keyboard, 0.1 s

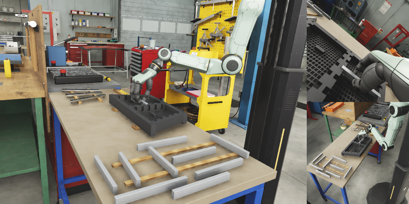R -46 332 1193, -6 100 -2, -86 -6 -50, 11, tips 20 41 148, 30 72 150, 8 71 150, -13 51 68. Base. Camera 398, 1 28 96, 100 -5 0

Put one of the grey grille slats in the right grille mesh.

> r8 z12 thumb 0 -5 0 index 0 3 0 middle 0 3 0 ring 0 -1 3
